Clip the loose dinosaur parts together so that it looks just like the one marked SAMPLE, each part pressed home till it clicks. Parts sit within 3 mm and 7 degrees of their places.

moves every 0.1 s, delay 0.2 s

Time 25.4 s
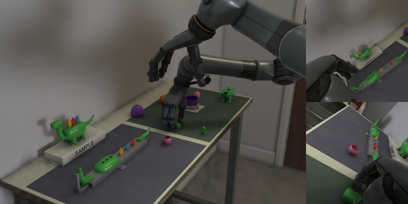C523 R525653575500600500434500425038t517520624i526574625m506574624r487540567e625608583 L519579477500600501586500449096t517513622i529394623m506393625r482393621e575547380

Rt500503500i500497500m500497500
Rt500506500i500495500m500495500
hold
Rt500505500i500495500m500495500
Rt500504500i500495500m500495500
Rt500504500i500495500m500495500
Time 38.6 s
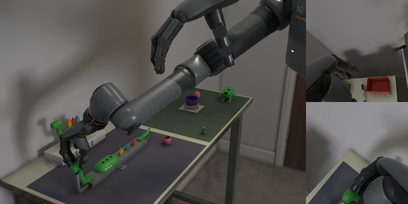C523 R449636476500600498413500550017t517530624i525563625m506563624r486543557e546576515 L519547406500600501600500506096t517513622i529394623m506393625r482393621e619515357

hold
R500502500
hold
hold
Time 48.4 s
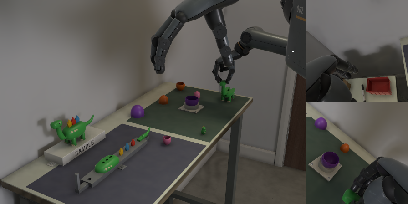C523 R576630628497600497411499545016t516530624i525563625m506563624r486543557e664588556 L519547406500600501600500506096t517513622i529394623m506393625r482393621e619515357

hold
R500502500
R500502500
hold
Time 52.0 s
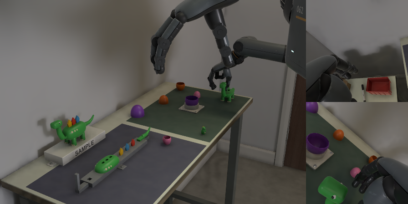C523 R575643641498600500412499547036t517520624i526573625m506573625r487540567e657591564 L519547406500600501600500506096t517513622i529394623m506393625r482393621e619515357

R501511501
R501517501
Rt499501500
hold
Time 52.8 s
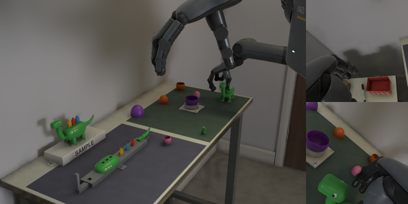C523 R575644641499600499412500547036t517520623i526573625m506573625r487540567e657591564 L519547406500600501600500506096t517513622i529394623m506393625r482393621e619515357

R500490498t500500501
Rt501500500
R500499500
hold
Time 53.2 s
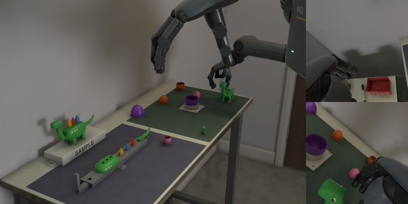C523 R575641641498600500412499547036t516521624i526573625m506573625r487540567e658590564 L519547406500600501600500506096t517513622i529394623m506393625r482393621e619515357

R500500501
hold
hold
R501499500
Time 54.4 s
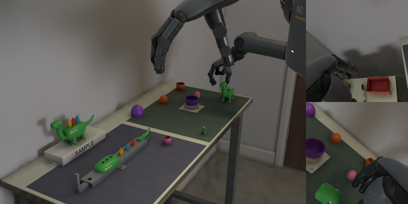C523 R575633641498600500412498547033t517523624i526572625m506572625r487540567e659588565 L519547406500600501600500506096t517513622i529394623m506393625r482393621e619515357

R471482468t501511498i500494499m500494499r500500498
R466494464t500501500i500499500m500499500r500500499
R465499462500501500500t501507498i500496499m500496499r500500499
R465500461t499493501i500502501m500501501r500500502
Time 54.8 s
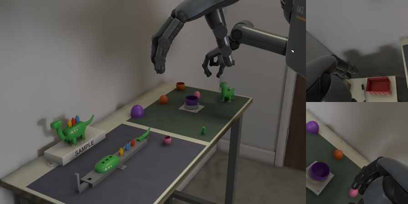C523 R563625628498600500412499547019t517532622i525567624m506567624r487540565e658590564 L519547406500600501600500506096t517513622i529394623m506393625r482393621e619515357

R465500461m500501501
R466500462
R465500461500500500500t500497501
R465500461
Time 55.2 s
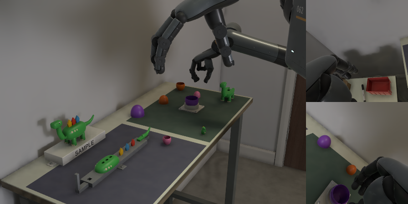C523 R548625611499600500412499548026t516526623i525569625m506568625r487540567e650597562 L519547406500600501600500506096t517513622i529394623m506393625r482393621e619515357

R465500461
R465500461
R465500460500501500500
R466500461
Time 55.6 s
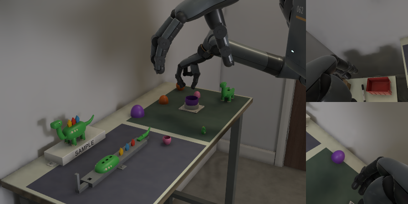C523 R533625593499600500413499549027t517525624i525569625m506569625r487540567e639603562 L519547406500600501600500506096t517513622i529394623m506393625r482393621e619515357

R466500461
R466500461
R466500460
R466500461
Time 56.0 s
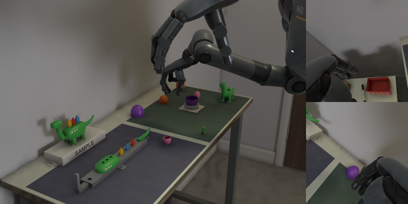C523 R517625576499600500413499550027t517525624i525569625m506569625r487540567e624609560 L519547406500600501600500506096t517513622i529394623m506393625r482393621e619515357

R466500460500500500500
R467502461
R469510464
R473520468500500500500
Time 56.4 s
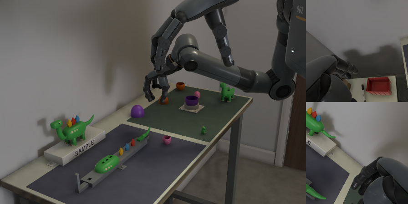C523 R502625559499600501414499550027t517525624i525569625m506569625r487540567e607612555 L519547406500600501600500506096t517513622i529394623m506393625r482393621e619515357

R483533479
R493541491
R499536498e508500501
R501526500
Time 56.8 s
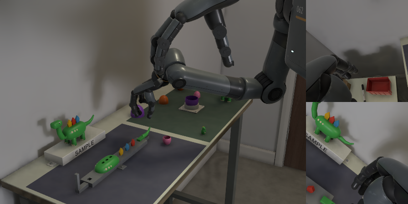C523 R494638550500600501414500551027t517525624i525569625m506569625r487540567e602612550 L518547406500600501600500506096t517513622i529394623m506393625r482393621e619515357

R501514501
hold
hold
R501500500
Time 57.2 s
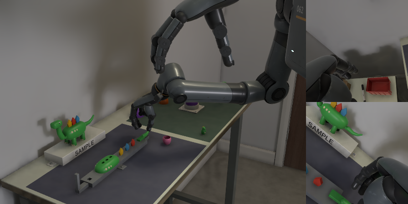C523 R494645550500600501414499551027t517525624i525569625m506569625r487540567e604612551 L519547406500600501600500506096t517513622i529394623m506393625r482393621e619515357

hold
hold
R501507499499501500500
R502514498
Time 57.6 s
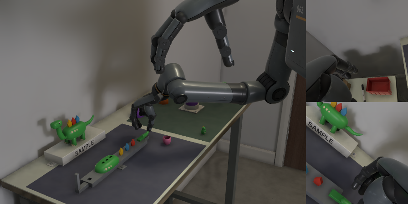C523 R494645550500600500414499551027t517525624i525569625m506569625r487540567e604612551 L519547406500600501600500506096t517513622i529394623m506393625r482393621e619515357

R502514499
R501511499
R500508500
R500506500
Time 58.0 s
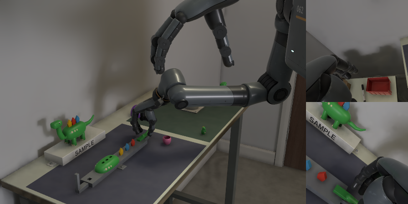C523 R495651549500600500414500552027t517525624i525569625m506569625r487540567e605612550 L519547406500600501600500506096t517513622i529394623m506393625r482393621e619515357

hold
R500501500
hold
hold
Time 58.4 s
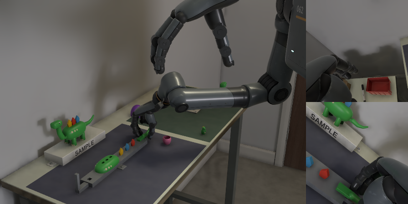C523 R494653549500600500414500552027t517525624i525569625m506569625r487540567e606612550 L519547406500600501600500506096t517513622i529394623m506393625r482393621e619515357

Rt500504500i500497500m500497500
Rt500506500i499495500m500495500
Ri499494500m500495500
Rt500505500i499494500m500495500
Rt500504500i499494500m500495500
Rt500504500i499494500m500495500
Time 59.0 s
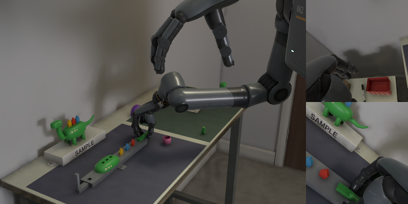C523 R494653550500600500414500552016t517531624i525563625m506563625r487540567e605612550 L519547406500600501600500506096t517513622i529394623m506393625r482393621e619515357

Rt500505500i499494500m500494500
Rt500500499i500499500m500494500
Rt500503499i500497499m500499499
Rt501508498i500495498m500498498r500500498
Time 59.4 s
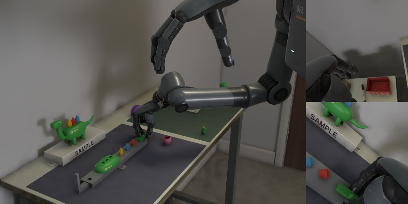C523 R494653550499600500414500552010t517533624i525559626m506558626r487540567e605612550 L519547406500600501600500506096t517513622i529394623m506393625r482393621e619515357

Rt501512496i499493497m500497497r500500497
Rt501512497m500496498
Rm500495498r500500497
R500498500r500500497
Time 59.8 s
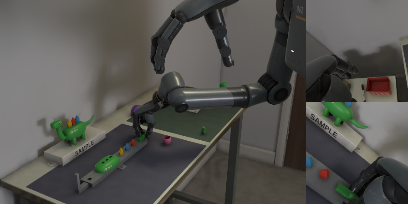C523 R494653550500600500414500552008t517534623i525558625m506559624r487540564e605612550 L519547406500600501600500506096t517513622i529394623m506393625r482393621e619515357

R500496500
R500493500r500500497
R500491500
R500486500
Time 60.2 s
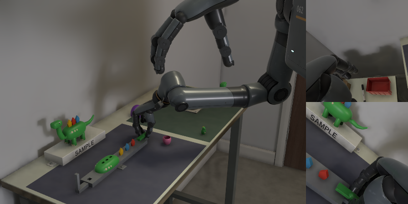C523 R494651550500600500414500552008t517534624i525558625m506558624r487540561e605612550 L519547406500600501600500506096t517513622i529394623m506393625r482393621e619515357

R500480501r500501497
R501469502
R503460506
R513464517
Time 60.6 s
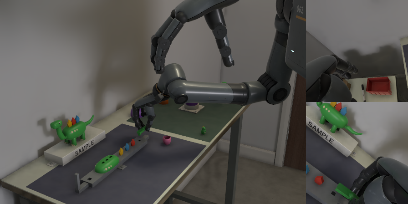C523 R495642550499600500414500552008t516534624i524558625m506558625r487541558e604612550 L519547406500600501600500506096t517513622i529394623m506393625r482393621e619515357

R523474529r500501499e517497516
R529486537
R532496540
R533500541
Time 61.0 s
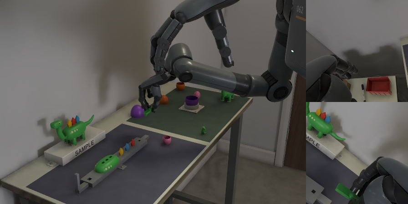C523 R504630561499600500414500551008t516534624i524558625m506558625r487542557e611611555 L519547406500600501600500506096t517513622i529394623m506393625r482393621e619515357

R533500541
R533500541
R533500540500499500500
R533500541
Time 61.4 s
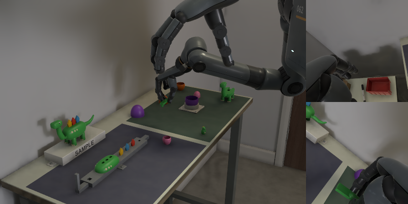C523 R518630578499600500414500551008t516534624i524558625m506558625r487542557e627608560 L519547406500600501600500506096t517513622i529394623m506393625r482393621e619515357

R533500541
R533500541
R533500540
R533500540
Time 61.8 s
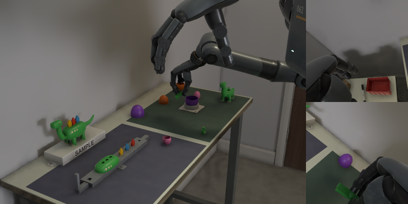C523 R533630596499600499413499550008t516534624i524558625m506558625r486542557e641602563 L519547406500600501600500506096t517513622i529394623m506393625r482393621e619515357

R533500540
R534500541
R534500540500499500500
R533500540
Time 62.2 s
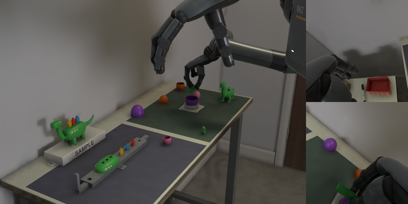C523 R548630614499600499413499549008t516534624i524558625m506558625r487542557e651595565 L519547406500600501600500506096t517513622i529394623m506393625r482393621e619515357

R534500540
R533500540
R534500540
R534500540501500500500
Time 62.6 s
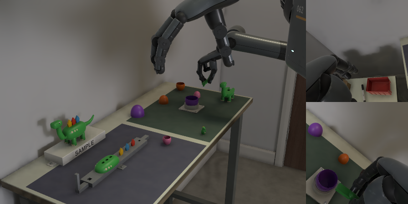C523 R562630631499600499413499548008t516534624i524558625m506558625r486542557e658588568 L519547406500600501600500506096t517513622i529394623m506393625r482393621e619515357

R533500539
R533500540
R533502539500499500500
R531508536
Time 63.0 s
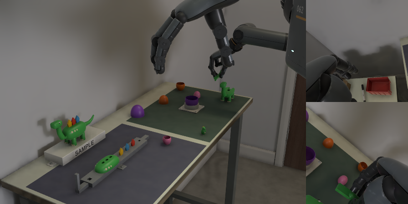C523 R577630649498600500412499548008t516534624i524558625m506558625r487542557e660582572 L519547406500600501600500506096t517513622i529394623m506393625r482393621e619515357

R526515530
R516520518
R506521507
R501513501
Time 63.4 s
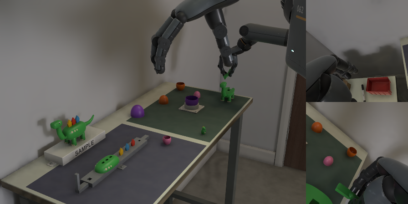C523 R588636662498600499412499547008t516534624i524558625m506558625r487542557e658580577 L519547407500600501600500506096t517513622i529394623m506393625r482393621e619515357

hold
hold
hold
R507503494500501498500
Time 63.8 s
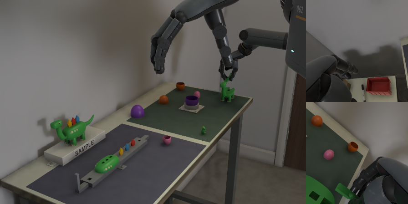C523 R588639662498600500412498547008t516534624i524558625m506558625r487542557e657581576 L519547406500600501600500506096t517513622i529394623m506393625r482393621e619515357

R513506489500502496500
R511508490500502497500t502512497i500494499r500501500
R505509494500501498500
R502509497
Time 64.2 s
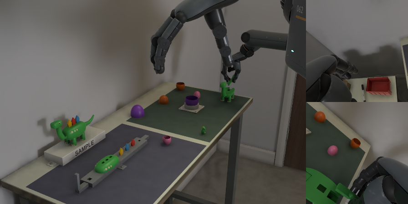C523 R592641659502600500413502549008t517534624i524558625m506559625r486542557e660581573 L519547406500600501600500506096t517513622i529394623m506393625r482393621e619515357

R500507500
R500504501
R500502500
hold
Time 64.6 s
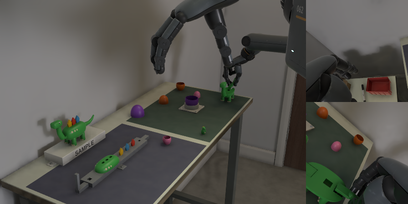C523 R592644659503600500413503550008t517534624i524558625m506559625r486543557e660582573 L519547407500600501600500506096t517513622i529394623m506393625r482393621e619515357

hold
hold
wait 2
R501501501499500502500
R501502501498500504500
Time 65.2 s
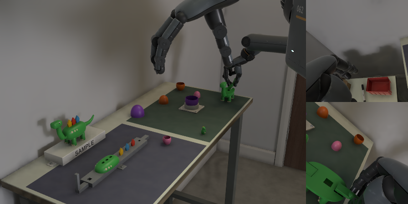C523 R592645659503600500413503550008t517534624i524558625m506559625r486543557e660582573 L519547406500600501600500506096t517513622i529394623m506393625r482393621e619515357

hold
R500501500
R500501500
R501501500
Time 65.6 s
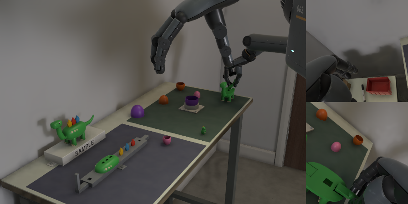C523 R592645659499600498413500550008t517534624i524558625m506559625r486543557e659582573 L519547406500600501600500506096t517513622i529394623m506393625r482393621e619515357

R501501499
R502501499
hold
R500500501
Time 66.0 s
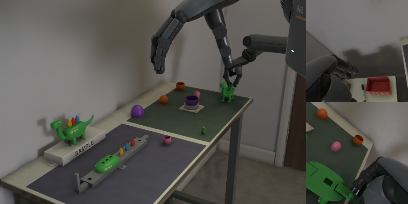C523 R593646659499600498413500550008t517534624i525558625m506559625r486543557e659582572 L519547406500600501600500506096t517513622i529394623m506393625r482393621e619515357

R499500501
R498500501
R498501501
hold
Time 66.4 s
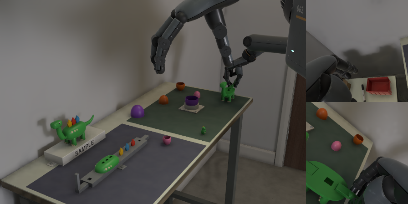C523 R593646659499600498413501550008t517534624i524558625m506559625r486543557e659583573 L519547406500600501600500506096t517513622i529394623m506393625r482393621e619515357

hold
R501500499
R501501499
R501502500
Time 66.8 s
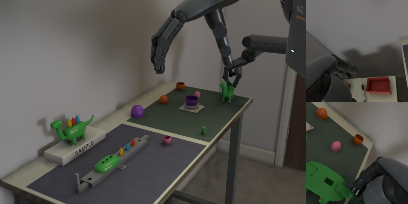C523 R593646659499600498413501550008t517534624i524558625m506559625r486543557e659583573 L519547406500600501600500506096t517513622i529394623m506393625r482393621e619515357

R500502500
R500502500
hold
hold
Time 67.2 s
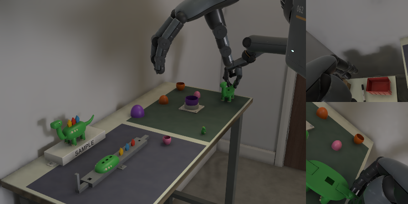C523 R593647659499600498413501550008t517534624i524558625m506559625r486543557e659583573 L519547406500600501600500506096t517513622i529394623m506393625r482393621e619515357

hold
Rt500506498i500497499m500497499
Rt500499500i500499500m500499500
Ri500501500m500501500
Rt500499500i500502500m500502500
Rt500499500i500503500m500503500
Rt500498500i500503500m500503500
Rt500492500i501509500m500508500r500498504
Ri501508499r500498506
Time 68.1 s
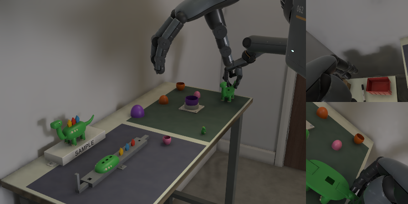C523 R593647659499600498413500550013t517532624i525561626m506561625r486543557e659583573 L519547406500600501600500506096t517513622i529394623m506393625r482393621e619515357

Rt500495499r500498507
Ri500502499r500499505
Rr500499504
hold
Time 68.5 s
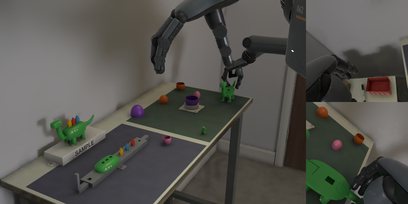C523 R593647659499600498413501550027t517525624i526569625m506568625r487541563e659583573 L519547406500600501600500506096t517513622i529394623m506393625r482393621e619515357

R500495500r500500502
R499485500
R492482496500499501500
R482489490501498501500
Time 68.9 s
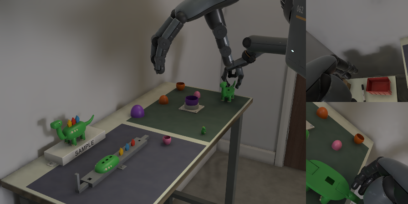C523 R593645659499600498413500550027t517525623i526569624m506569625r487540566e660582573 L519547406500600501600500506096t517513622i529394623m506393625r482393621e619515357

R478496489
R481499491501499500500
R487500494501499500500
hold
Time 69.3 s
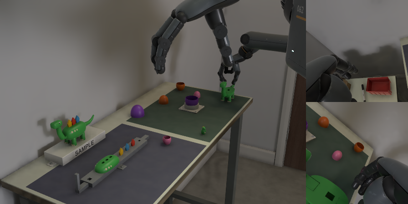C523 R585641655499600499412499548027t517525623i526569624m506569625r487540567e659583572 L519547406500600501600500506096t517513622i529394623m506393625r482393621e619515357

hold
hold
hold
R500505499
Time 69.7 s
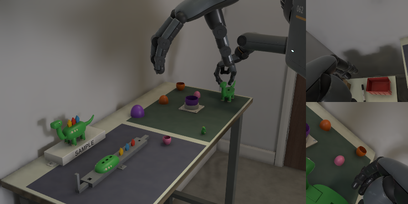C523 R583641654499600500412499547027t517525623i526569624m506569625r487540567e659583572 L519547406500600501600500506096t517513622i529394623m506393625r482393621e619515357

R501510499499500501500
R501511499
R500510499500500500500
R500512498
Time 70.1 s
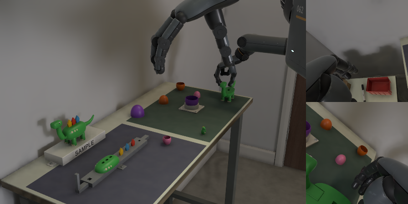C523 R583644654498600499412499547027t517525623i526569624m506569625r487540567e658584572 L519547406500600501600500506096t517513622i529394623m506393625r482393621e619515357

R499517498t500500501
R499518499t501500501
R500516500
R501510501t503499501
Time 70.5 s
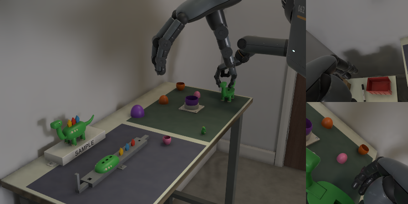C523 R583644653499600500412499547027t515525623i526569624m506569625r487540567e658585572 L519547405500600501600500506096t517513622i529394623m506393625r482393621e619515357

R501502502
R500495502t503498502
R500490501
R501490499t500500501
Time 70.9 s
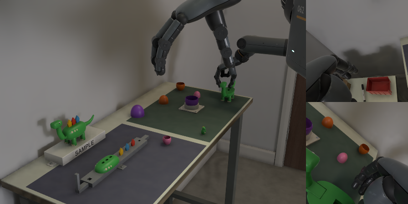C523 R584644654499600499412500547027t517525623i526569624m506569625r487540567e658584572 L519547406500600501600500506096t517513622i529394623m506393625r482393621e619515357

Rt499501499
R500499500
hold
hold
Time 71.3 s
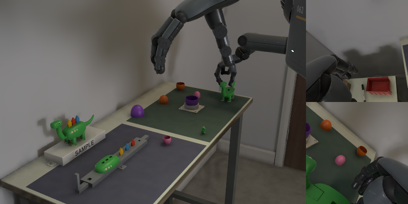C523 R584641654498600499412499547027t518525624i526569624m506569625r487540567e659583572 L519547406500600501600500506096t517513622i529394623m506393625r482393621e619515357

hold
R499480499t500494500i501505500m500506499
R497462497t500489500i501511500m500511499
R489460487t500484500i501516500m500516500
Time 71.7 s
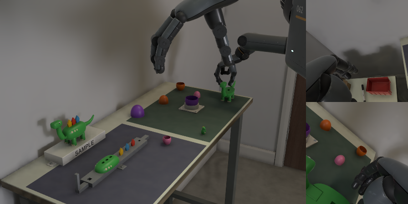C523 R584641654498600499412499547027t517525624i526569624m506569625r487540567e660582572 L519547407500600501600500506096t517513622i529394623m506393625r482393621e619515357

R480469474t500485500i501514500m500514500
R472482465
R468494460m500504500
R466499458
